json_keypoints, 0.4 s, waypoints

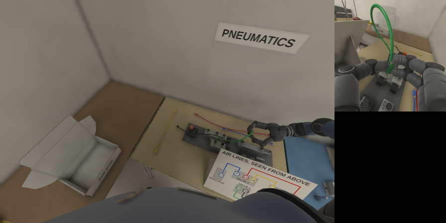R 498 -490 216, 1 96 -28, 99 2 11, 5, tips 0 -14 157, 15 13 160, -15 13 159. Base. Camera 128 -10 923, 60 2 -80, 2 -100 -1
{"arm": {"points": [496.4, -604.9, 248.7, 485.2, -489.9, 214.3, 509.9, -489.3, 217.0], "thumb": [0.0, -14.2, 157.0], "index": [15.2, 13.1, 159.5], "middle": [-15.2, 13.1, 158.9]}, "base": [0.0, 0.0, 0.000]}

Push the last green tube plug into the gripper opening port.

{"arm": {"points": [426.3, -635.8, 156.9, 439.0, -516.7, 144.4, 458.6, -520.2, 146.9], "thumb": [0.0, -0.9, 148.4], "index": [15.2, 0.7, 152.4], "middle": [-15.2, 1.2, 152.6]}, "base": [-0.1, 0.0, 0.000]}
